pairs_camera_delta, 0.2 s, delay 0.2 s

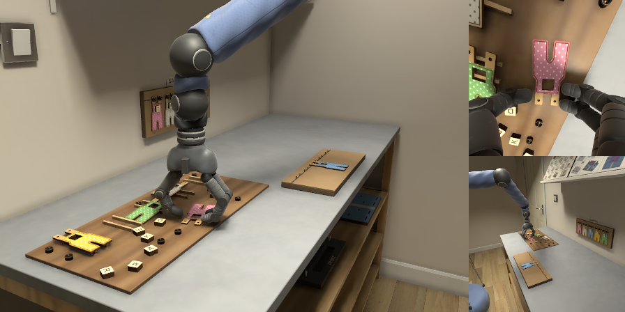R -92 141 956, 0 96 28, 97 6 -22, 46, tips 0 -35 158, 15 33 160, -15 33 160. Base. Camera 418, 1 -96 -28

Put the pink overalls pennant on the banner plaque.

position x=+1 y=+2 z=+1 grip=-14 thumb thumb_x=+0 thumb_y=+7 thumb_z=+0 index index_x=+0 index_y=-8 index_z=+0 middle middle_x=+0 middle_y=-8 middle_z=+0 | base forward=+0 left=+0 turn_left=+0.0
